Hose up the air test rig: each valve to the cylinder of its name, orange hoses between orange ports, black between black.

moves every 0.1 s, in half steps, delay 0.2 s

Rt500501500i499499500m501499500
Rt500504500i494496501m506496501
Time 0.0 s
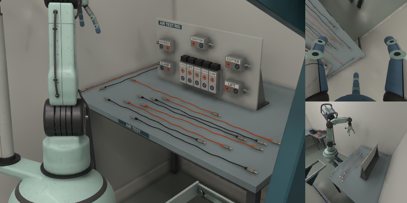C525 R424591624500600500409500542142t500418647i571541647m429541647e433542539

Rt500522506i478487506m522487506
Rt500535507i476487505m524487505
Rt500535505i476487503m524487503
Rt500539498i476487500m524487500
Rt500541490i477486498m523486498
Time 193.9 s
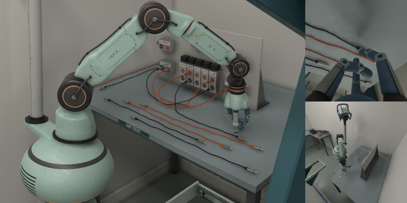C525 R573684577503600498571496429026t500528602i515508647m485509647e499573576

R500522500
R500514500
R500508500
hold
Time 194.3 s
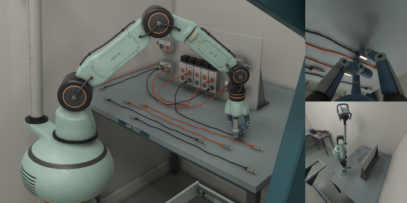C525 R573689577503600498571496429026t500528602i515508647m485509647e501576576

hold
hold
Ri488493493m511493494
Rm512493493
Ri488494494m512493493
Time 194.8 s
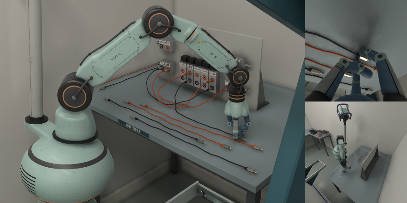C525 R573690577503600498571496429023t500528602i513507646m487508646e501576576

Ri489495493m512494492
Ri487497493m512496492
Ri488498493
Rt500500499m512498494
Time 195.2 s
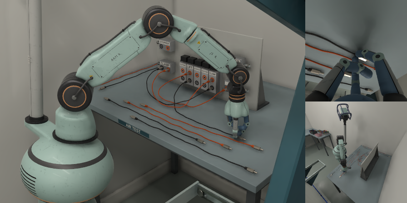C525 R573690577503600498571496429015t500528602i509501643m491502643e501576576

hold
hold
hold
R501502501507500507500
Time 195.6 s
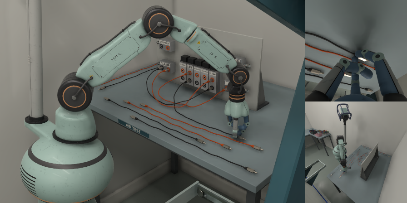C525 R573690577503600498571496429015t500528601i509501643m491502643e501576576

R501504499514500514500
R504504496516500515500
R503502497516500515500
R501502499510500510500
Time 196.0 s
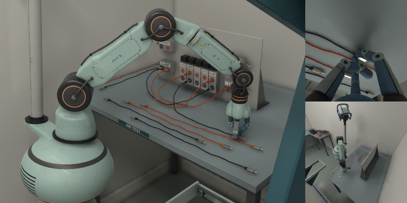C525 R573690577495600506571508430015t500528601i509501642m491501642e504580573

R501498499
R500490500
R500480500
R500470500
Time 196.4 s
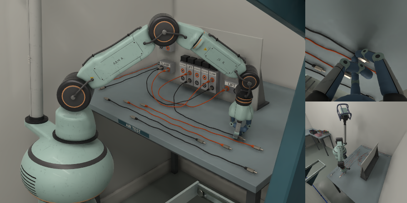C525 R573689577490599510570514430015t500528601i509501642m491501642e505581572

R500464500
R500462500
R500462500
R500476500
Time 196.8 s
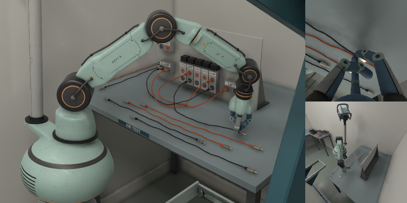C525 R573682577491599510570514430015t500528602i509501642m491501642e503578572

hold
hold
hold
hold
hold
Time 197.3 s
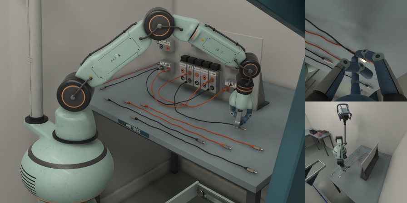C525 R573679577491599510570514430015t500528601i509501642m491501642e502577572

hold
R495478509499486499500
R486458517497474497500
R484452526497468497500
R482458530497466497500
R484466531497466497500
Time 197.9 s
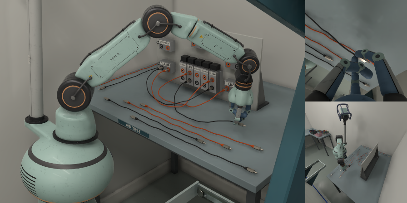C525 R571673580491599508579512440015t500528602i509501642m491501642e498572574

R485470533497464497500
R487474534498464496500
R487478534498464496500
R487482534498464496500
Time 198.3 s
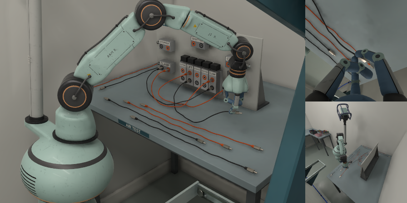C525 R568665588493600503594508466015t500528601i509501642m491501642e493567578

R490484537498464496500
R490488537500466497500
R490488537500466497500
R491492536500464494500
